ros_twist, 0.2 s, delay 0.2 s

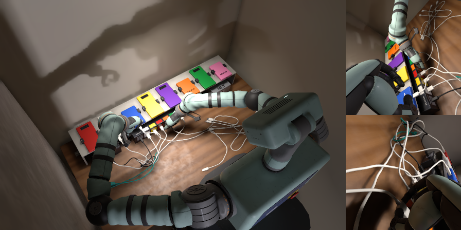R 509 22 829, 20 1 -98, 1 100 1, 5, tips 15 26 91, 15 51 92, 5 38 53. L 473 228 1042, 9 2 -100, -26 97 0, 9, tips 15 -24 90, 14 -55 92, 5 -36 62. Base. Camera -86 446 2074, 44 -32 -84, -56 -83 2

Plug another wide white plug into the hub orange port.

right_twist: {linear: {x: 0.007, y: -0.006, z: -0.002}, angular: {x: 0.00, y: 0.00, z: 0.00}}
right_gripper: {position: 0.000}
right_thumb: {thumb_x: -0.001, thumb_y: 0.019, thumb_z: -0.009}
right_index: {index_x: 0.005, index_y: -0.016, index_z: -0.009}
right_middle: {middle_x: 0.000, middle_y: 0.000, middle_z: 0.000}
left_twist: {linear: {x: 0.000, y: 0.000, z: 0.000}, angular: {x: 0.00, y: 0.00, z: 0.00}}
left_gripper: {position: 0.009}
left_thumb: {thumb_x: 0.000, thumb_y: 0.000, thumb_z: 0.000}
left_index: {index_x: 0.000, index_y: 0.000, index_z: 0.000}
left_middle: {middle_x: 0.000, middle_y: 0.000, middle_z: 0.000}
cmd_vel: {linear: {x: 0.000, y: 0.000}, angular: {z: 0.00}}
